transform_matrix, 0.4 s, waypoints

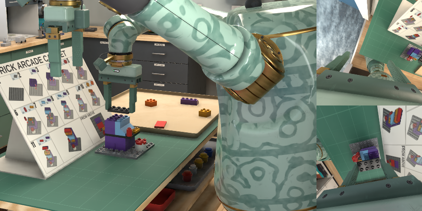R 439 -152 125, 1 -1 -100, 98 -18 1, 63. L 446 217 306, 0 0 -100, 0 -100 0, 110. Base. Camera 51 1220 499, 19 -95 -25, -98 -20 1
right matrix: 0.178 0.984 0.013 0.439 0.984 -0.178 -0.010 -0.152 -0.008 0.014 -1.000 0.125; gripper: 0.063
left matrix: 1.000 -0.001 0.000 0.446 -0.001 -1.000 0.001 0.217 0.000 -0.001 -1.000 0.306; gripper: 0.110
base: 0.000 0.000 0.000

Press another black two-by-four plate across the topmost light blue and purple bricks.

right matrix: 0.178 0.984 0.017 0.445 0.984 -0.177 -0.005 -0.140 -0.002 0.017 -1.000 0.115; gripper: 0.053
left matrix: 1.000 -0.001 0.000 0.446 -0.001 -1.000 0.000 0.217 0.000 0.000 -1.000 0.306
